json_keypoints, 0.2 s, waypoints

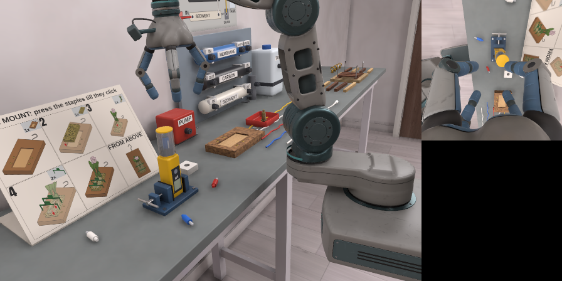R 507 156 1153, 0 0 -100, 57 -82 0, 79, tips 0 -49 158, 49 0 158, 0 49 157, -49 0 157. Base. Camera 106 763 1307, 43 -82 -37, -90 -44 -7
{"arm": {"points": [506.9, 156.0, 1272.8, 478.4, 196.5, 1152.8, 535.2, 115.0, 1152.8], "thumb": [0.0, -49.2, 157.5], "index": [49.0, 0.0, 157.6], "middle": [0.0, 49.1, 157.5], "ring": [-49.5, 0.0, 157.4]}, "base": [0.0, 0.0, 0.000]}

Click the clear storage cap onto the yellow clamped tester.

{"done": true}
